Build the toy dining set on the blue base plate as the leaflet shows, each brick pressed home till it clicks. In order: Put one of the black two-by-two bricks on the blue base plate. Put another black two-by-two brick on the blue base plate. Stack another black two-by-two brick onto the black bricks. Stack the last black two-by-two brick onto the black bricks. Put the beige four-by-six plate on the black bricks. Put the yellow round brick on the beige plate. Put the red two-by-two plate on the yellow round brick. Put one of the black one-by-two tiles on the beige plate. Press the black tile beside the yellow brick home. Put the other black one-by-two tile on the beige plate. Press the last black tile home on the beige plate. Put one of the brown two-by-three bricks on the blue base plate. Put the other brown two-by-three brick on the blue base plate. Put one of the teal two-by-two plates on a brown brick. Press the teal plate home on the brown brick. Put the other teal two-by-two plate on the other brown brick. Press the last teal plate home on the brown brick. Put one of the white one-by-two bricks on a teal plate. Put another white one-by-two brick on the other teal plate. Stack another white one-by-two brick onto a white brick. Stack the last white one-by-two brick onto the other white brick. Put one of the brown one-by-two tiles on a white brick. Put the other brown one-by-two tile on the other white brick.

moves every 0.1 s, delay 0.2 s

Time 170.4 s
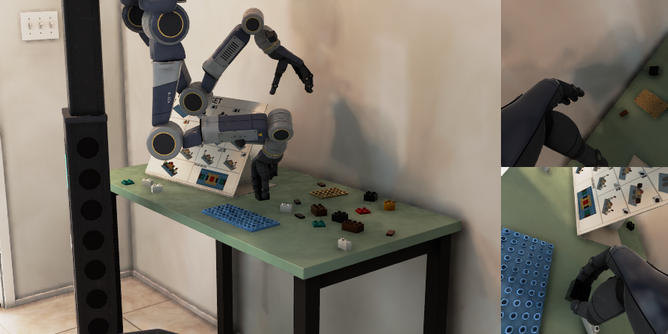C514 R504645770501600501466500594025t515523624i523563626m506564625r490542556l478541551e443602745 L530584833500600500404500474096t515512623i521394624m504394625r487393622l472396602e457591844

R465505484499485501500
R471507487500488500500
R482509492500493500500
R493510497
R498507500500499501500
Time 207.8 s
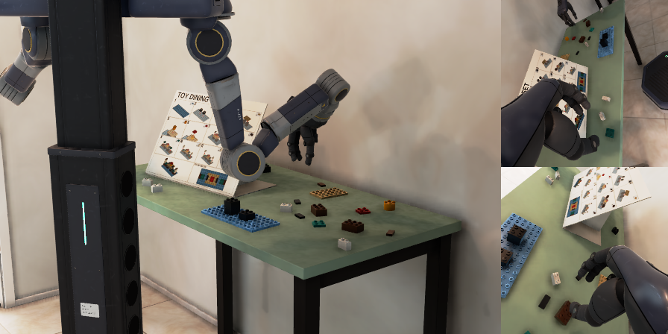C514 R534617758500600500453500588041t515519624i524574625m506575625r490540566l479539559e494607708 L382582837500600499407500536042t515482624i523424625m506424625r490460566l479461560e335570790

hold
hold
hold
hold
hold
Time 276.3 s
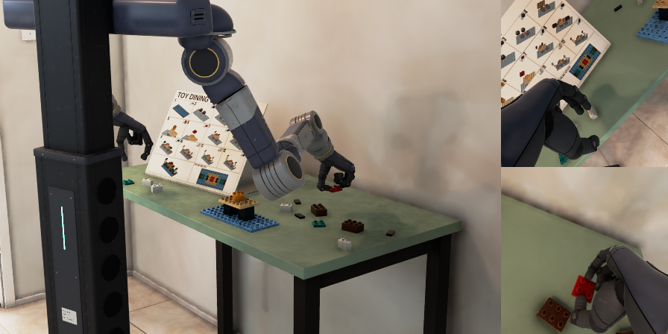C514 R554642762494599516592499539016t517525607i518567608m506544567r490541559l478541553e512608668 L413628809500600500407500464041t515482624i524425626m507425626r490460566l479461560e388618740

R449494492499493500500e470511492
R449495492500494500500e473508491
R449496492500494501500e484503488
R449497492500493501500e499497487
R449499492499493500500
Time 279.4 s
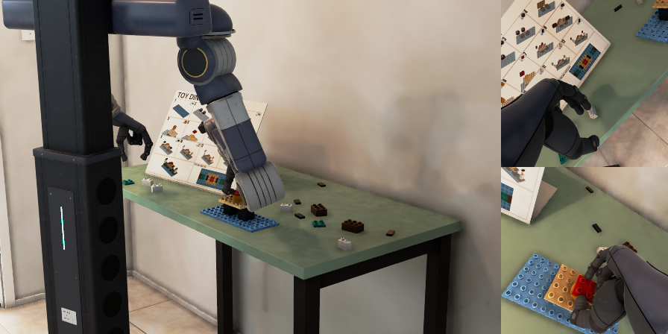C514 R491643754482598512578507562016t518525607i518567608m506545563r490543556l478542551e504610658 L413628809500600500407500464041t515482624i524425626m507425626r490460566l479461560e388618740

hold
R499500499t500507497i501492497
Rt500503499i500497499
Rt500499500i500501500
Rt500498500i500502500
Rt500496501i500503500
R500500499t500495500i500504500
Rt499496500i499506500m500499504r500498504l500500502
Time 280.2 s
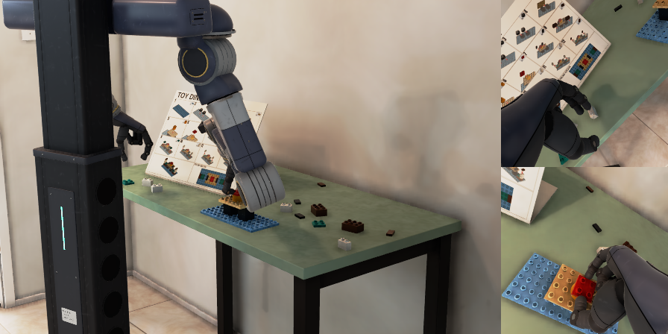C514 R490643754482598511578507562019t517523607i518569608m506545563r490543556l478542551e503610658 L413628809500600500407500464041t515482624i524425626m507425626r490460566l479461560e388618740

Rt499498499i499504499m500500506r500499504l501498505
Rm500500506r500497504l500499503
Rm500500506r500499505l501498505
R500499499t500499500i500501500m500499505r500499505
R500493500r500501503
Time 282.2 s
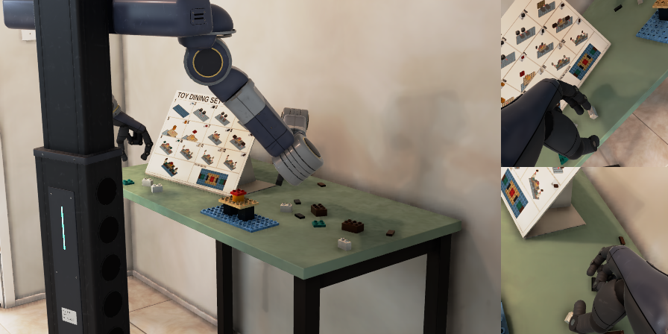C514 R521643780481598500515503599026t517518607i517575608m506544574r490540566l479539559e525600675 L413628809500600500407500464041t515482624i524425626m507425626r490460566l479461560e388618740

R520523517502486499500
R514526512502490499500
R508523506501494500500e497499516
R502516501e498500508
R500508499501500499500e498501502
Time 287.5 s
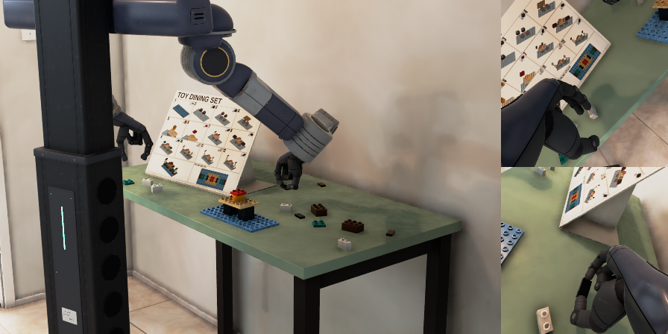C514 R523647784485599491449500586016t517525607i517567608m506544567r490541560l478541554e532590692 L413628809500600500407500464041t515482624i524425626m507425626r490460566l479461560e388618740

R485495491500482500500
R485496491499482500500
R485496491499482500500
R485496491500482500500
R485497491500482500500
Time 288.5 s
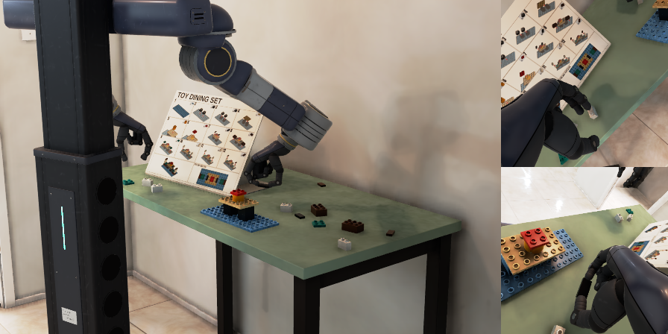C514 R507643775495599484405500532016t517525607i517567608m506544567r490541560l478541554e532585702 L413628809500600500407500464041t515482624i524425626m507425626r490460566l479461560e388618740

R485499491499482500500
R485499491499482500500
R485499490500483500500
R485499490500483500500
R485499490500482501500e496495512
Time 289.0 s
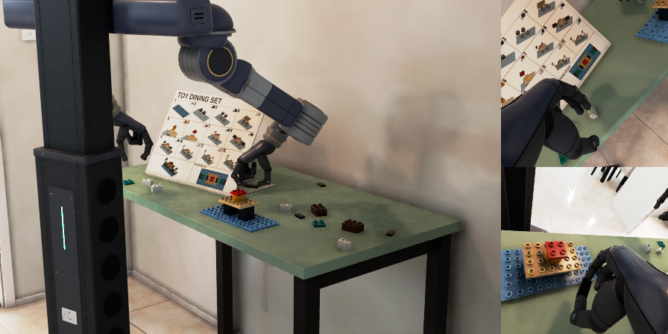C514 R499642770501598483400500497016t517525607i517567608m506544567r490541560l478541554e530584708 L413628809500600500407500464041t515482624i524425626m507425626r490460566l479461560e388618740

R485499491500482501500
R485500491500482500500t499502498m500500499r500501499l501500499
R486500490500482500500
R486500490500482500500
R486501491500484500500
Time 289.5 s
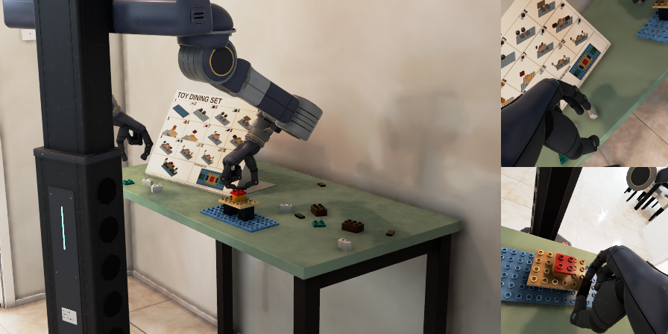C514 R491642765506599484407500463016t517525607i517567608m506544567r490541560l478541554e528582714 L413628809500600500407500464041t515482624i524425626m507425626r490460566l479461560e388618740

R488502492500486500500
R492504494500490500500
R496505497500495500500
R498504498500498500500
hold
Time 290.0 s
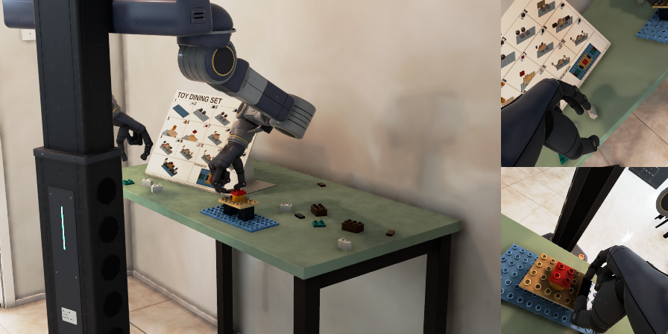C514 R484644761510599487421500438016t517525607i517567608m506544566r490541559l479541553e524582718 L413628809500600500407500464041t515482624i524425626m507425626r490460566l479461560e388618740

hold
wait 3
R501500499
hold
hold
R499501498500501497500e501496503
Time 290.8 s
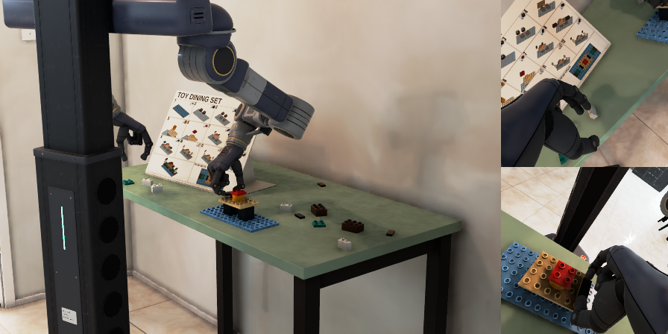C514 R484645761511599487422500437016t517525607i517567608m506544566r490541559l479541553e524583718 L413628809500600500407500464041t515482624i524425626m507425626r490460566l479461560e388618740

R499502499500502494500t499504498i501494497
R499502500t500506497i502491496m500501499r500501499l500500499
R499502499t500507497m500501498r500501498l500501498
R500504498m500501498
R500504499500500499500t500504498i501493497m500500498r500501498
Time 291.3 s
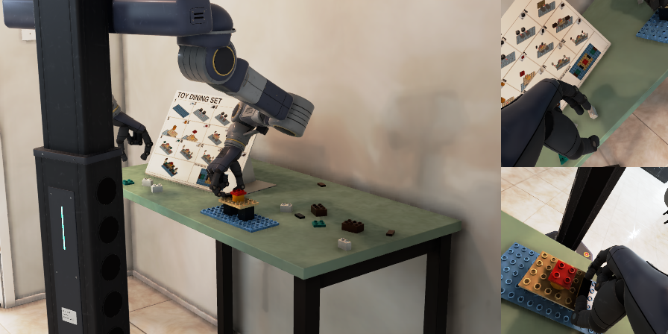C514 R484646761516598486421504438016t517525607i518567608m506544566r490542558l479541553e524582719 L413628809500600500407500464041t515482624i524425626m507425626r490460566l479461560e388618740

R500504499t499503498i500494498
R500504499500500500500t499504498m500500499
R500504499t500505497i501493498
Rt500506497i501492498
R500503499t500507497
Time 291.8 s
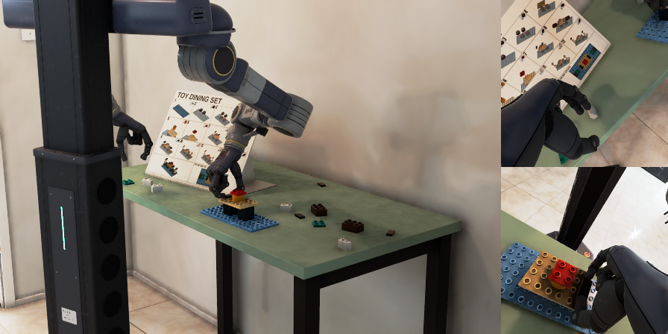C514 R484647761516598486422504438016t517525607i518567607m506545563r490543556l478542551e523582720 L413628809500600500407500464041t515482624i524425626m507425626r490460566l479461560e388618740

R500502499
Rl500500499
hold
hold
R500500499500500500500
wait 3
R500499499
hold
R500500499
hold
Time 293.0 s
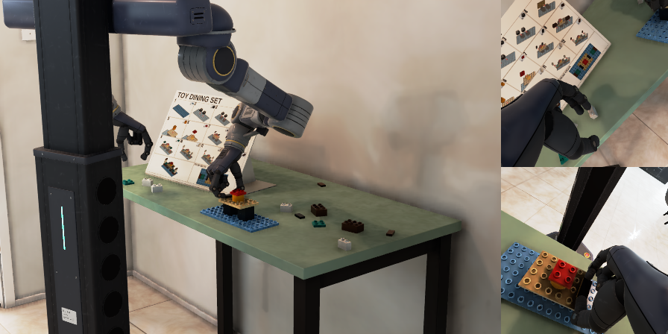C514 R484646761516598486422503438016t517525607i517567608m506545563r490543556l478542551e523582719 L413628809500600500407500464041t515482624i524425626m507425626r490460566l479461560e388618740

Rt500505497i501494498
Rt500502499i500498499
Rt500499500i500501500
Rt500497500i500502500
Rt500496500i500504500
Rt499495500i499506500m500500501
Ri499507500m500499505r500500503l500499501
Ri499506500m500500506r500499504l501498505
R500499499t500500499i499505500m500500506r500498507l500499504
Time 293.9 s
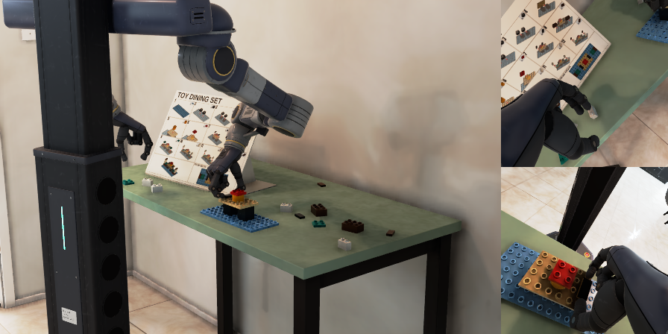C514 R484647761516598486422504438023t516520607i517571607m506545564r490543556l478542551e523582719 L413628809500600500407500464041t515482624i524425626m507425626r490460566l479461560e388618740

R500496499m500500506l501499506
R501493500501500500500i500501501m500499505r500500503
R505494505503501503500i500498500r500500502l501499504
R509497509504501506500i500497500r500500502l500500502
R509500508504500506500
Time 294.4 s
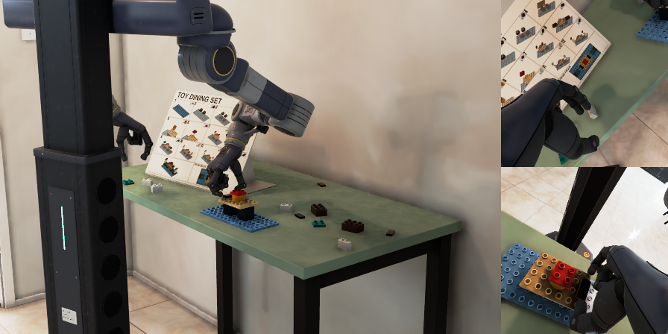C514 R485645761515598487421504438026t516519606i516577608m506544573r490541564l479539558e524582719 L413628809500600500407500464041t515482624i524425626m507425626r490460566l479461560e388618740

R507503506503500505500i500499500r500499501
R503505503r500499501
R500506500
R499506499
R500507499
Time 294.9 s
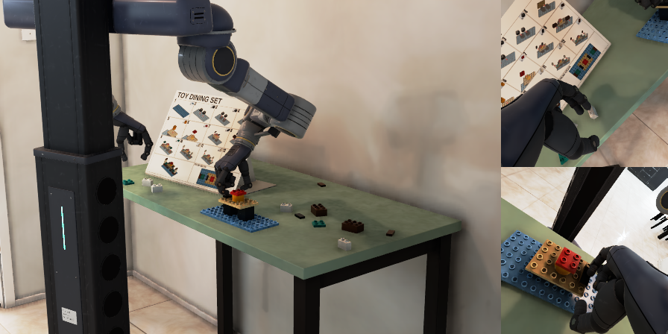C514 R488646765506599492421500439024t516519606i517574607m506543574r490540566l479539559e525582718 L413628809500600500407500464041t515482624i524425626m507425626r490460566l479461560e388618740

R501506500i500501502
R501506500
Ri499502504
R501505500
R501500500i499502505
R501496499
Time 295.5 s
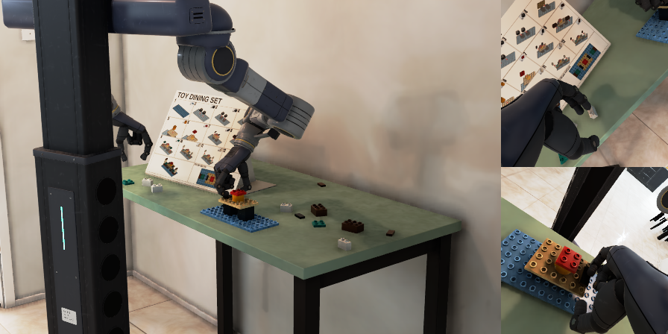C514 R487647765506599491421499439024t516519606i517573605m506543574r490540566l479539559e524583718 L413628809500600500407500464041t515482624i524425626m507425626r490460566l479461560e388618740

R501497499i499503503
hold
Ri499502501
hold
R499498499i499501500
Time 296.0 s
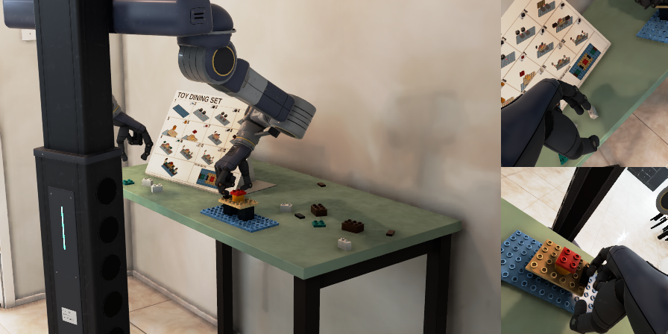C514 R488646765506599492421500439025t516519606i516575609m506543574r490540566l479539559e525582718 L413628810500600500407500464041t515482624i524425626m507425626r490460566l479461560e388618740

R499491499
R501484499500502500500i500500499e506493500
R506483498500508500500i500499498
R511485497500513500500
R514490496499516500500i500499499
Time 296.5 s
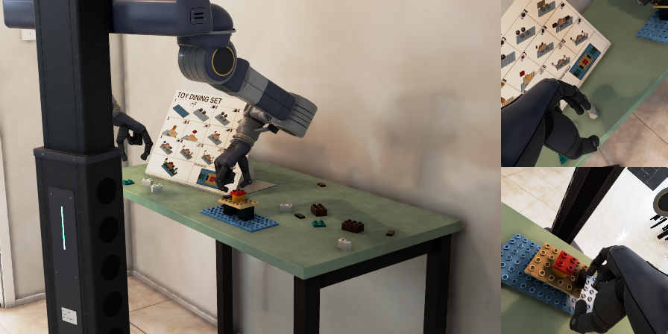C514 R488642765507599492420500440025t516519606i516576609m506543574r490540566l479539559e526581718 L413628809500600500407500464041t515482624i524425626m507425626r490460566l479461560e388618740

R515494496499518500500
R515496496500518499500
R514497496500518499500
R514498496499518500500e508502481
R515499496499518500500
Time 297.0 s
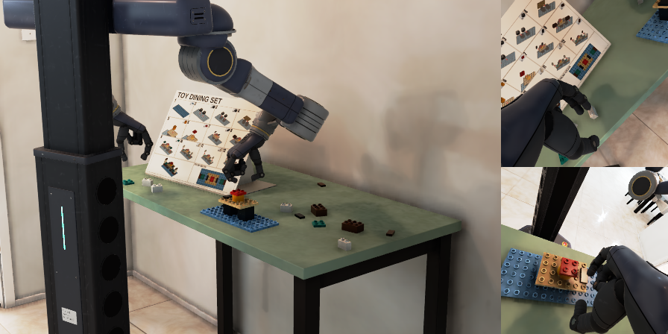C514 R495637764504599489406501467025t516519606i516575608m506543574r490540566l479539559e532582708 L413628809500600500407500464041t515482624i524425626m507425626r490460566l479461560e388618740

R515499497499518500500
R514499497500518500500
R514500496500518500500
R515501496499518500500
R515501496499518500500
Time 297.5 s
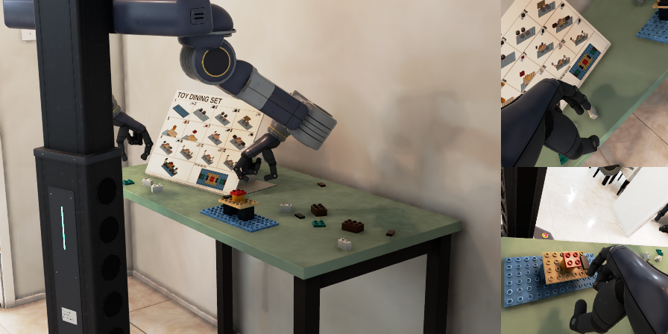C514 R504636762500599487400500502025t516519606i516575608m506543574r490540566l479539559e535585696 L413628809500600500407500464041t515482624i524425626m507425626r490460566l479461560e388618740

R514501496500518500500e501504480
R515502496500518500500
R514502496499518500500
R514503496499518500500
R515504496500518500500
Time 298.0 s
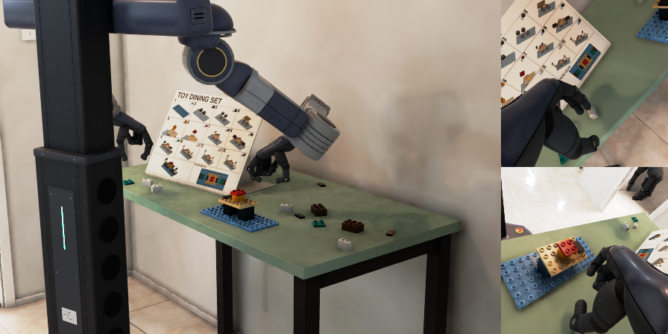C514 R512637760495599487407500536025t516519606i516575608m506543574r490540566l479539559e535588685 L413628809500600500407500464041t515482624i524425626m507425626r490460566l479461560e388618740

R514504496500518500500
R514505496499518500500e496505483
R514506496499518501500e495505484
R515507496500518500500e493507485
R515508496500518500500e491508485
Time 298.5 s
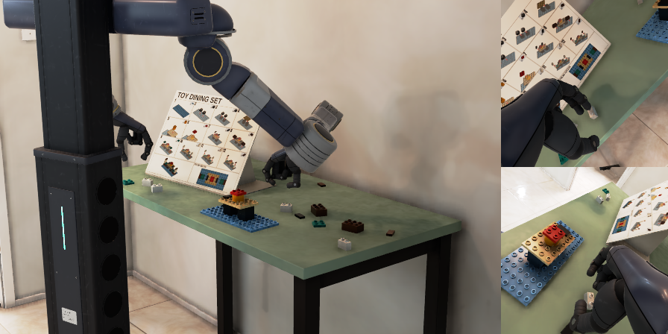C514 R520640758490599488425500567025t516519606i516575608m506543574r490540566l479539559e532592675 L413628809500600500407500464041t515482624i524425626m507425626r490460566l479461560e388618740

R514510496500518500500e490508487
R514513496500518500500
R513517496500517500500
R511523496500514500500
R508527497500510500500
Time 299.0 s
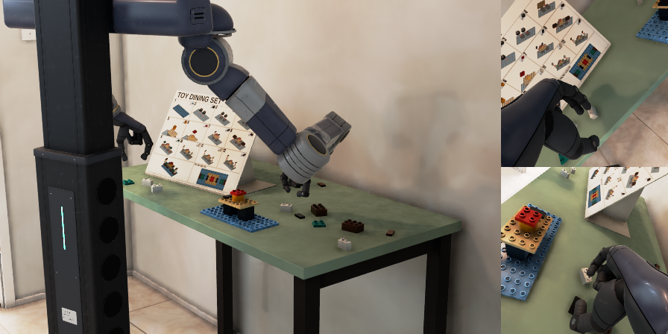C514 R529645756485599492453500588025t516519606i516575608m506543574r490540566l479539559e526597666 L413628809500600500407500464041t515482624i524425626m507425626r490460566l479461560e388618740

R504523498500505500500
R500515499
R499507500
hold
hold
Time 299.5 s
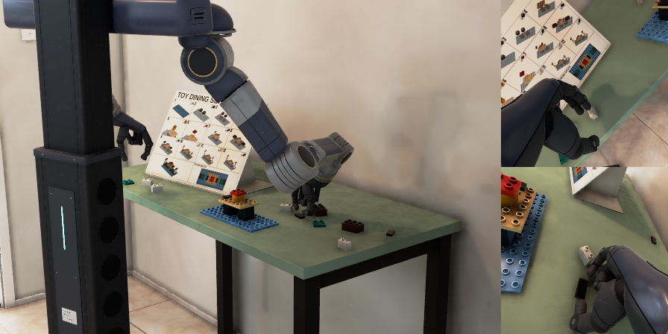C514 R532657755483598494468500595025t516519606i516575608m506543574r490540566l479539559e520601665 L414628809500600500407500464041t515482624i524425626m507425626r490460566l479461560e388618740

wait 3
R499501500
R499502500
R499504500
R499504500
R499502500
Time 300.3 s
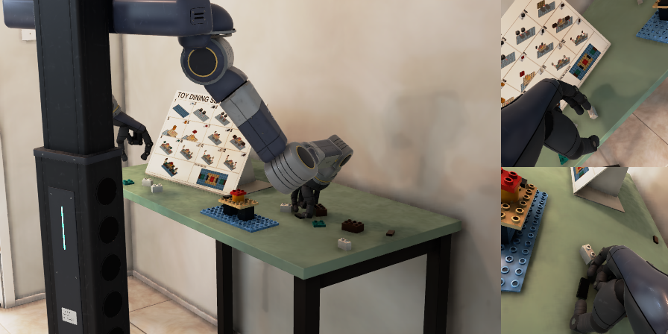C514 R532659755483598494468500595025t516519606i516575608m506543574r490540566l479539559e520602665 L413628809500600500407500464041t515482624i524425626m507425626r490460566l479461560e388618740

R500501500
R500502499
R499502499
R499503499
R499504499
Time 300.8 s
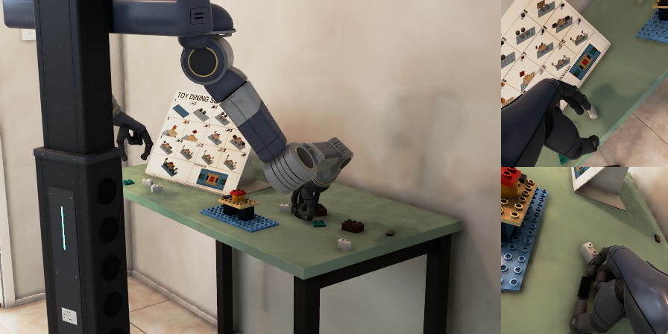C514 R532660756484598495468500595025t516519606i516575608m506543574r490540566l479539559e520602666 L413628809500600500407500464041t515482624i524425626m507425626r490460566l479461560e388618740

R499499499t501500500
hold
Rl501499501
hold
hold
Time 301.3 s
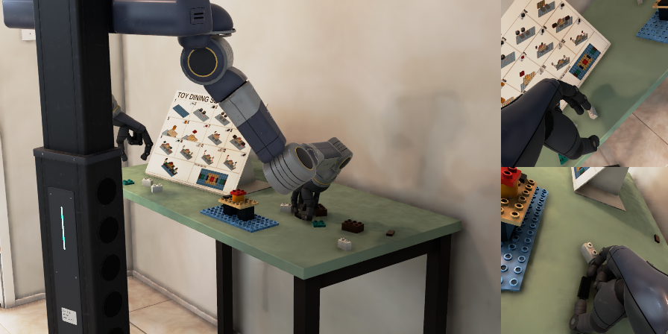C514 R532660756484599495468500595025t517519606i516574608m506543574r490540566l479539559e520602666 L414628809500600500407500464041t515482624i524425626m507425626r490460566l479461560e388618740

hold
Rt500504500i501495500l500501499
hold
Ri501495500
Ri500495500
Rt500503500i500495500
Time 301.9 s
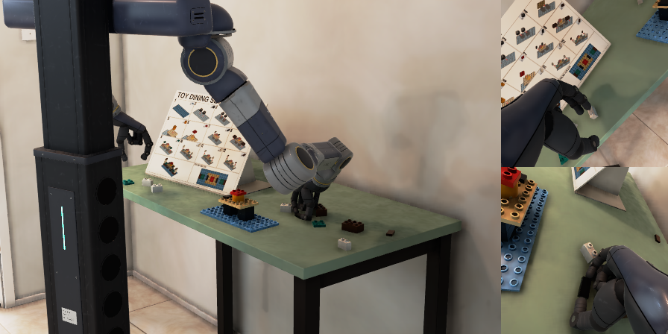C514 R532660756484598494468500595019t517522606i517570608m506543574r490540566l479539559e520602666 L413628809500600500407500464041t515482624i524425626m507425626r490460566l479461560e388618740

Ri500495500
Rt500500499i500499500
Rt500501499i500498498m500500497r500500497l500500498
hold
Rt500503500i500496499m500500497r500500497l500500497
Rm500500497r500500497
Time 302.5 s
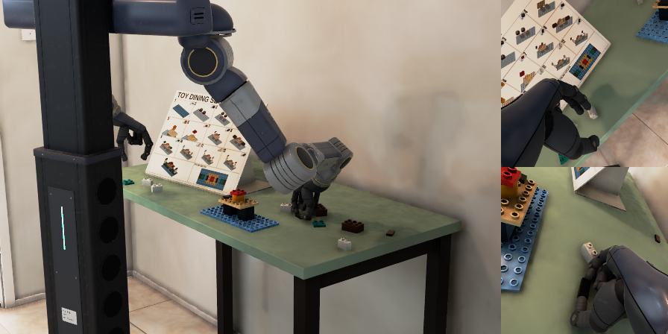C514 R532660756484598494468500595016t517524606i517567607m506543572r490540564l479539558e520602666 L413628809500600500407500464041t515482624i524425626m507425626r490460566l479461560e388618740

Ri501496499m500500497r500500497l500500498
Rm500500497l500501498
R499500499
R499495499m500501498r500501499l500501498
R498490499
